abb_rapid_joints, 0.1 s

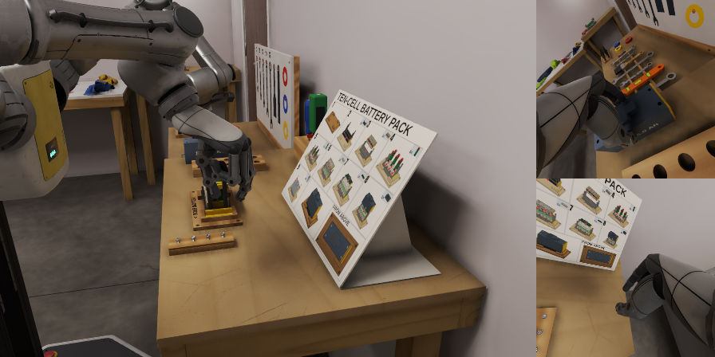R joints 115 101 -105 128 -107 76 -99, 482 -383 172, 0 0 -100, 87 -50 0, 14, tips 15 29 134, 16 72 135, 7 47 80, -11 44 71. L joints 113 60 -125 114 -89 85 -24, 493 308 57, 0 0 -100, 2 -100 0, 53, tips 13 -14 134, 26 -84 135, 7 -84 135, -11 -43 68. Torso joints 639. Base. Camera 419 -1038 448, 18 91 -36, 98 -21 -2
T_ROB_R: MoveAbsJ [114.9,101.1,-105.1,128.0,-106.7,75.5,-99.0], vmax, fine, tool0;
T_ROB_R: g_MoveTo 14.3;
T_ROB_R: Set_thumb [15.0,29.1,134.0];
T_ROB_R: Set_index [16.1,72.4,135.0];
T_ROB_R: Set_middle [7.0,46.9,79.8];
T_ROB_R: Set_ring [-10.9,43.7,71.1];
T_ROB_L: MoveAbsJ [113.4,60.1,-125.2,113.6,-89.2,84.8,-23.6], vmax, fine, tool0;
T_ROB_L: g_MoveTo 53.2;
T_ROB_L: Set_thumb [12.6,-14.3,134.0];
T_ROB_L: Set_index [26.0,-83.7,135.2];
T_ROB_L: Set_middle [7.4,-83.8,135.0];
T_ROB_L: Set_ring [-10.7,-43.4,68.1];
Set_torso [639.4];
Set_base [0.0,0.0,0.0];

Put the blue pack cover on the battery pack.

T_ROB_R: g_MoveTo 14.1;
T_ROB_R: Set_thumb [14.6,28.7,133.7];
T_ROB_R: Set_index [15.9,72.6,134.4];
T_ROB_R: Set_middle [6.6,47.3,79.2];
T_ROB_R: Set_ring [-10.9,43.8,71.5];
T_ROB_L: MoveAbsJ [114.1,60.5,-125.0,113.7,-88.8,85.4,-24.1], vmax, fine, tool0;
T_ROB_L: g_MoveTo 38.4;
T_ROB_L: Set_thumb [13.6,-35.3,130.5];
T_ROB_L: Set_index [25.0,-72.7,133.8];
T_ROB_L: Set_middle [6.3,-72.3,132.5];
T_ROB_L: Set_ring [-10.7,-43.4,65.9];
Set_base [-0.2,0.0,0.0];
